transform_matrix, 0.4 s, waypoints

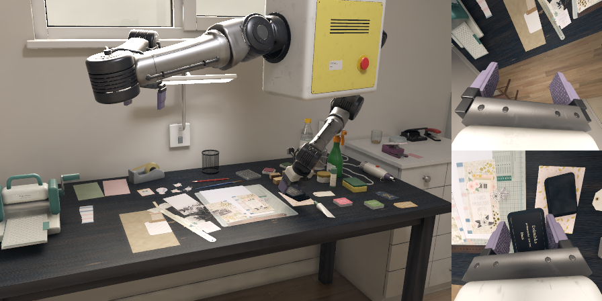R 248 -145 76, 53 -5 -85, -9 -100 1, 65. L 319 408 442, 9 -1 -100, -74 -67 -7, 94. Base. Camera -871 953 670, 78 -56 -28, -58 -82 1
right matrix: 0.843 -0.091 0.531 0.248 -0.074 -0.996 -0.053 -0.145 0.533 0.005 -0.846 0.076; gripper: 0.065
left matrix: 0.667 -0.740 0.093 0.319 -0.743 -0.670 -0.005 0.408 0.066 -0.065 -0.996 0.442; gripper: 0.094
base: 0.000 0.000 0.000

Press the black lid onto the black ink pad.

right matrix: 0.844 -0.067 0.532 0.249 -0.054 -0.998 -0.039 -0.228 0.533 0.004 -0.846 0.077; gripper: 0.055
left matrix: 0.667 -0.740 0.092 0.319 -0.743 -0.670 -0.005 0.408 0.066 -0.065 -0.996 0.442
